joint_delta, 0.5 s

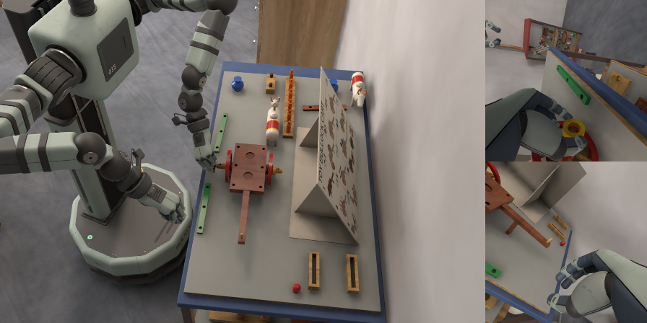R joints 149 77 33 125 51 16 -55, 469 -334 184, 8 0 -100, 99 8 8, 18, tips 13 24 105, 19 55 106, 5 54 106, -9 33 55. L joints 108 1 50 112 26 37 -71, 446 -66 65, 44 16 -89, -32 95 1, 15, tips 12 -19 105, 12 -58 105, 5 -37 60, -8 -34 54. Torso joints 737. Base. Camera 859 -834 1171, -24 58 -78, 92 40 2

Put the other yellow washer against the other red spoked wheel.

R500500500500500500500501t500500500i500500500m499499500r500500500 L502486500504518522511485t501496500i500503499m500500500r500500500 B500500500
